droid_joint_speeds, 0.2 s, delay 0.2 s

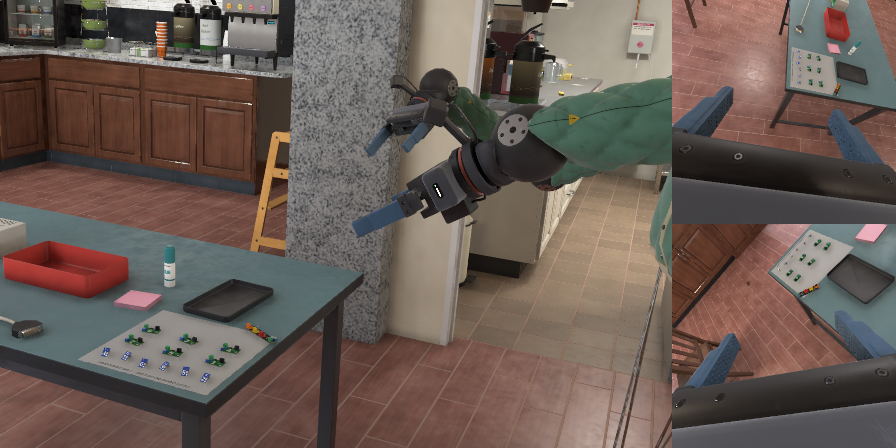R joints 40 52 -30 124 -100 65 12, 708 -178 365, 41 70 -58, 73 -64 -26, 110. L joints 28 112 -37 131 73 -17 -145, 626 515 410, 80 -26 -55, -27 -96 6, 110. Torso joints 715. Camera 514 1445 667, 18 -94 -28, -98 -20 6

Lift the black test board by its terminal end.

[0.00, -0.01, -0.01, -0.01, 0.00, 0.00, 0.00, 0.00, -0.30, -0.45, 0.55, -0.17, 0.02, -0.46, -0.13, 0.39, 0.001]
